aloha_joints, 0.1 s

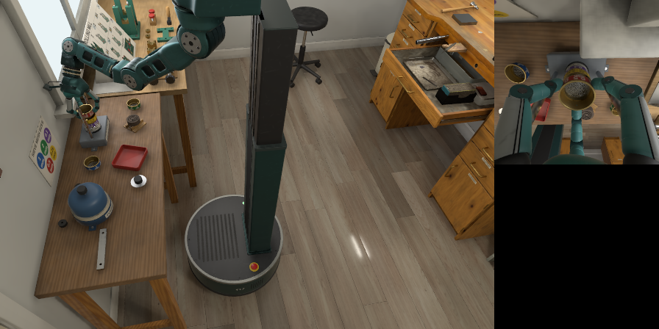R joints 32 45 58 41 -103 95, 560 -222 140, 0 0 -100, -47 -88 0, 52, tips 0 -33 152, 30 17 152, -30 17 152. Torso joints 775. Base. Camera 83 871 1048, -10 -63 -77, -99 13 2
[0.565, 0.789, 1.015, 0.715, -1.798, 1.666, 0.35, 0.000, -0.033, 0.152, 0.030, 0.017, 0.152, -0.030, 0.017, 0.152, 0.775, 0.000, 0.000, 0.000]

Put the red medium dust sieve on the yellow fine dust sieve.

[0.566, 0.783, 1.000, 0.712, -1.781, 1.651, 0.25, 0.000, -0.021, 0.148, 0.015, 0.008, 0.146, -0.014, 0.008, 0.147, 0.775, 0.000, 0.000, -0.001]
